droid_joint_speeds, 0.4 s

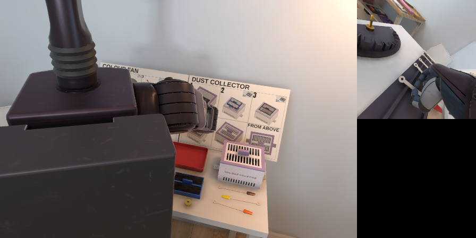R joints 49 34 -75 71 89 -42 -49, 509 -90 10, 0 0 -100, 35 94 0, 0, tips 15 29 90, 16 46 92, 6 37 54, -8 33 50, -17 32 46. Torso joints 752. Base. Camera -360 -62 722, 81 -22 -55, -23 -97 5

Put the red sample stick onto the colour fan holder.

[0.04, 0.04, 0.00, 0.10, -0.04, -0.03, 0.09, 1.00, 0.000, 0.000, 0.000, 0.000, 0.000, 0.000, 0.000, 0.000, 0.000, 0.000, 0.000, 0.000, 0.000, 0.000, 0.000, 0.000, 0.000, 0.000, 0.000]
